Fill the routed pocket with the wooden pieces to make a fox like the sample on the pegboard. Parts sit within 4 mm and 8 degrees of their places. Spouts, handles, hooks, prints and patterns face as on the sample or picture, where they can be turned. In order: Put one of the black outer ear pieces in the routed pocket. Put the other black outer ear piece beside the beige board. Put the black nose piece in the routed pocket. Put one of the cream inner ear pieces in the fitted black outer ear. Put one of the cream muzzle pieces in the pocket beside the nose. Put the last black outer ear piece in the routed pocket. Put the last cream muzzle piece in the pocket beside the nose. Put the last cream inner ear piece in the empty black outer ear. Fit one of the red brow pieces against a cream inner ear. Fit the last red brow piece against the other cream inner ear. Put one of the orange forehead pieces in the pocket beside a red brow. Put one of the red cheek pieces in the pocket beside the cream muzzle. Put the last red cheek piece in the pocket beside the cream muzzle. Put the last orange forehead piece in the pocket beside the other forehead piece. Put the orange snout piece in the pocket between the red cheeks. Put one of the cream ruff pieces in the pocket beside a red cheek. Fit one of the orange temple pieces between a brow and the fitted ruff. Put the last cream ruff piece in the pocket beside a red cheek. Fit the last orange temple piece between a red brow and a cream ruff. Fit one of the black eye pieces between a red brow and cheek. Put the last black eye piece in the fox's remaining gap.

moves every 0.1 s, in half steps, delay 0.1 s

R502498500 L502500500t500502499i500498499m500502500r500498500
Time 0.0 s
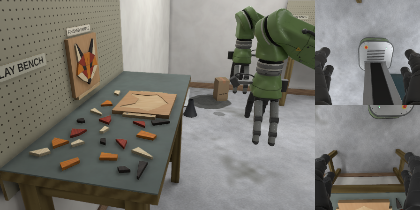C524 R583578485500600500481500402126t518426647i518574647m482574647r482426647e651542460 L569578395500600500520500598126t518574647i518426647m482426647r482574647e636535362

R502498500 Lt500514492i500486493m500503500r500497500
Lt500521487i500484492m500517505r500483505
Lt500520487i500485491m500517504r500483504
Li500485490m500517504r500483504
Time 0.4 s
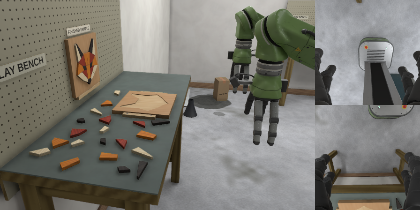C524 R583578485500600500480500402126t518426647i518574647m482574647r482426647e651542460 L569578395500600500520500598126t518590638i518413641m482434649r482566649e635536362

Lt500505496i500486490m500517503r500483503
Lt500502498m500515501r500485501
Li500493495
Lm500507499r500493499
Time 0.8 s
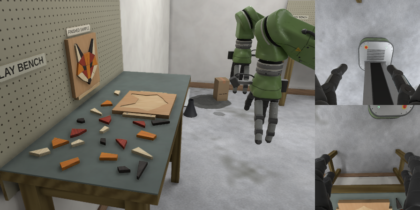C524 R583578485500600500481500402126t518426647i518574647m482574647r482426647e651542460 L569578395500600500520500598126t518598631i518398630m482454652r482546652e635536362

Lm500506499r500494499
Li500498498m500506499r500494499
Lm500506499r500494499
Lm500505498r500495498
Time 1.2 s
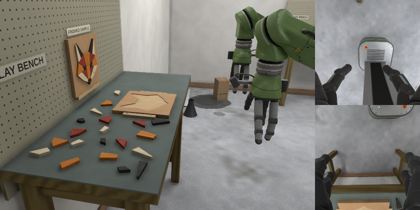C524 R583578485500600500481500402126t518426647i518574647m482574647r482426647e651542460 L569578395500600500520500598126t518598631i518397629m482462651r482538651e635536362

Lm500505498r500495498
Lm500505498r500495498
Lm500505498r500495498
L504498497m500505498r500495498
hold
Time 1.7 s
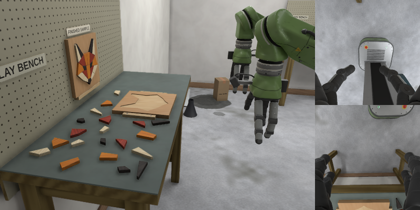C524 R583578485500600500481500402126t518426647i518574647m482574647r482426647e651542460 L569578395500600500520500598126t518598631i518396628m482469648r482531648e635536362

hold
Rt500498499i500501499m500499500r500501500 L502498500
Rt500485492i500514493m500497500r500503500
Rt500478487i500516492m500483505r500517505
Rt500480487i500515492m500483505r500517505
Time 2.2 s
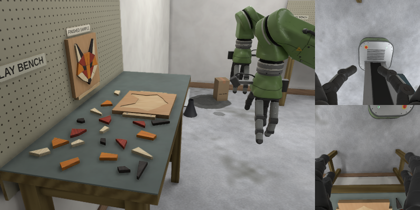C524 R583578485500600500481500402126t518422645i518576645m482572647r482428647e651542460 L570578395500600500520500598126t518598631i518396628m482472647r482528647e636535362

Rt500488491i500515491m500483504r500517504
Ri500514489m500484502r500516502
Ri500512490m500488501r500512501
Rm500489500r500511500
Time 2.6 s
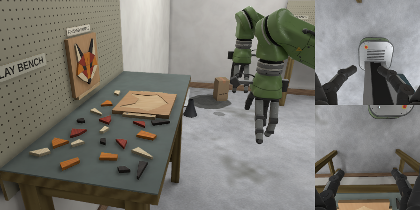C524 R583578485500600500481500402126t518402632i518598634m482553652r482447652e651542460 L570578395500600500520500598126t518598631i518396628m482472647r482528647e636535362

Ri500505495m500492499r500508499
Rm500493499r500507499
Rm500494499r500506499
Ri500505495m500494499r500506499
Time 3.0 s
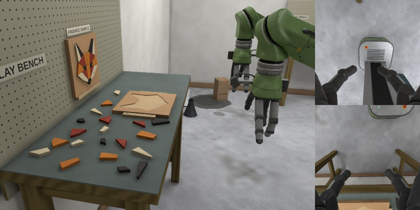C524 R583578485500600500481500402126t518402631i518599632m482541651r482459651e651542460 L570578395500600500520500598126t518598631i518396628m482472647r482528647e636535362

Rm500494498r500506498
Ri500505495m500495498r500505498
Rm500495498r500505498
Ri500505495m500495498r500505498
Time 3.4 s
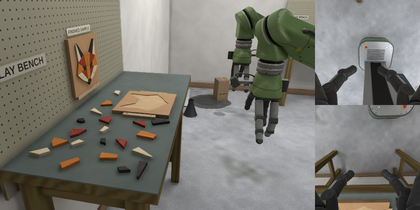C524 R583578485500600500481500402126t518402631i518600632m482533649r482467649e651542460 L570578395500600500520500598126t518598631i518396628m482472647r482528647e636535362

R504498499i500505495m500495498r500505498
Ri500505495
Ri500505495
Ri500505495
Ri500505495
B502499500
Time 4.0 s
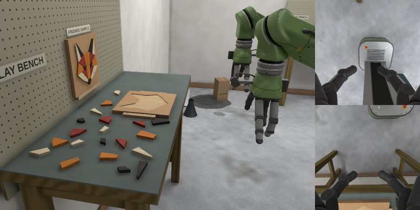C524 R583578485500600500481500402126t518402631i518602630m482528647r482472647e651542460 L570578395500600500520500598126t518598631i518396628m482472647r482528647e636535362

B507497500
B516494499
B524491499
Ri500503497 B533487499
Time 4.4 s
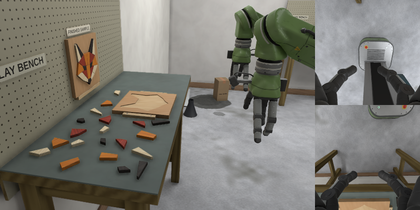C524 R582577486500600500480500402126t518402631i518603629m482528647r482472647e648542462 L568577396500600500520500598126t518598631i518396628m482472647r482528647e633535363

B540484499
B547481498
R496502503 B552480498
Ri500502498 B556478498
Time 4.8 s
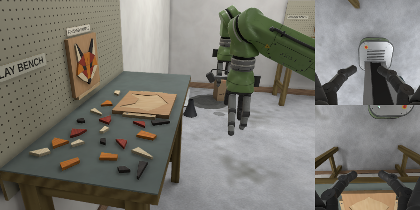C524 R567577496500600500480500402126t518402631i518603628m482528647r482472647e635542471 L553578406500600500520500598126t518598631i518396628m482472647r482528647e619535372

B559477498
B561475497
B562475497
B562475498
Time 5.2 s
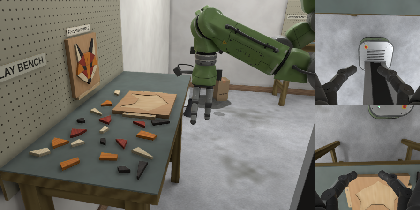C524 R546578510500600500479500402126t518402631i518604628m482528647r482472647e613542485 L531578421500600500521500598126t518598631i518396628m482472647r482528647e597535387

B561476498
B559477498
B554479498
B549481498
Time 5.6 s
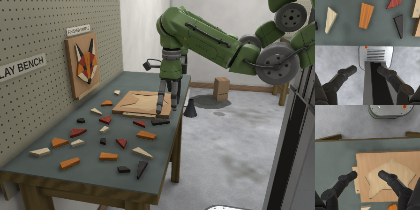C524 R524578526500600500479500402126t518402631i518604628m482528647r482472647e591542500 L508578437500600500521500598126t518598631i518396628m482472647r482528647e574535402

B543483498
B536486499
B528489499
B520492499
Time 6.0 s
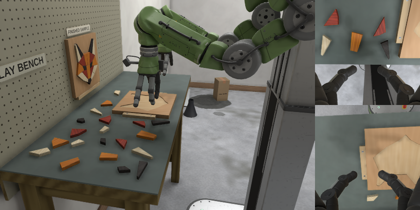C524 R508578538500600500478500402126t518402631i518604628m482528647r482472647e575542511 L492578448500600500522500598126t518598631i518396628m482472647r482528647e558535413

B512495499
hold
hold
hold
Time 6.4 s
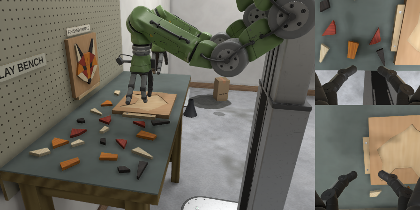C524 R503578542500600500478500402126t518402631i518604628m482528647r482472647e570542514 L487578452500600500522500598126t518598631i518396628m482472647r482528647e553535417

hold
hold
hold
hold
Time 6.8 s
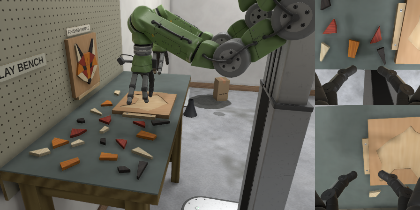C524 R504578541500600500478500402126t518402631i518604628m482528647r482472647e570542514 L488578452500600500522500598126t518598631i518396628m482472647r482528647e553535417

hold
hold
hold
E500505
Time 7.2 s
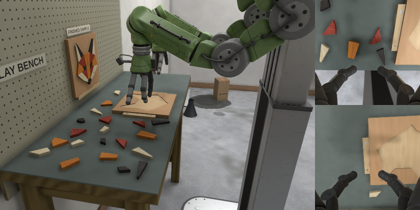C524 R503578541500600500478500402126t518402631i518604628m482528647r482472647e570542515 L487578452500600500522500598126t518598631i518396628m482472647r482528647e553535417

E498526
E496553
E495575
E495577
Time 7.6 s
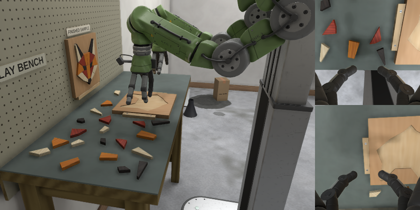C524 R503578541500600500478500402126t518402631i518604628m482528647r482472647e570542515 L487578452500600500522500598126t518598631i518396628m482472647r482528647e553535417

E497556
hold
hold
hold
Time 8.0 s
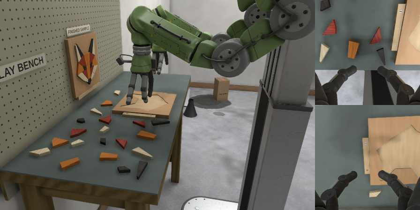C524 R503578541500600500478500402126t518402631i518604628m482528647r482472647e570542515 L487578452500600500522500598126t518598631i518396628m482472647r482528647e553535417

hold
hold
hold
R502504483500498500500 L497502495500486500500
R504508462500494500500 L490504490500468500500
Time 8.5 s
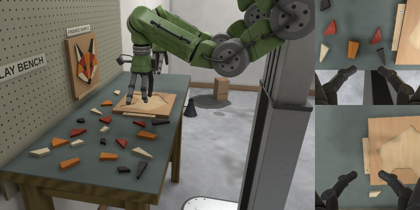C524 R503578541500600500478500402126t518402631i518604628m482528647r482472647e570542515 L487578452500600500521500598126t518598631i518396628m482472647r482528647e553535417

R506516435500492500500e526502488 L486508483500442500500
R507522412500488500500e534494488 L486510472500422500500
R506528392500486500500e535500492 L486514464500406500500e500514498
R506530382498484500500 L485514460500396500500
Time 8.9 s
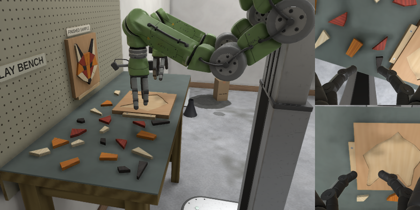C524 R504582527501600501485501401126t518402631i518604628m482528647r482472647e575542513 L484580448501600500477500597126t518598631i518396628m482472647r482528647e551538417

R507532377498484500500 L486516456498392500500
R507532377498482500500e505514503 L486516456498390500500e502518498
R507534375498482500500e503502503 L486516456498390500500e502516498
R507532375498484500500e498496502 L488516454500390502500e500518498
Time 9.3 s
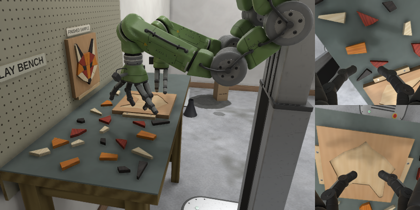C524 R505588502501600501497501400126t518402631i518604628m482528647r482472647e578545513 L481583439501600500416500554126t518598631i518396628m482472647r482528647e551542417

R507532375498484500500e492496500 L489516451500390502500e502518498
R507530377496484501500 L491516451500392500500
R506528388496484501500 L493516450498392500500
R505524403498486500500 L495516450498390500500
